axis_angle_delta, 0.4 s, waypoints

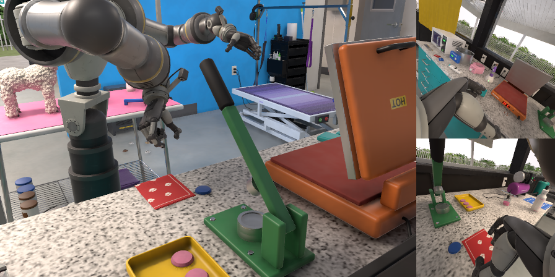R 403 -244 97, 50 -12 -86, -24 -97 0, 31, tips 13 10 91, 13 69 92, 5 37 62, -8 34 56, -17 33 50. L 511 186 259, 10 -88 -46, -98 -15 9, 81, tips 13 10 103, 18 -89 104, 3 -90 105, -11 -90 102, -24 -88 86. Camera 657 -944 390, -22 91 -36, 97 22 -2

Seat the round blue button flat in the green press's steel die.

right position: 3.0 -1.0 -5.2; rotation: -0.53 0.85 0.00 0.5; gripper: 3.2; thumb: 0.0 0.0 0.0; index: -0.1 0.1 0.0; middle: 0.0 0.0 -0.1; ring: 0.0 0.0 0.0; little: 0.0 0.0 0.0
left position: 0.0 0.0 0.0
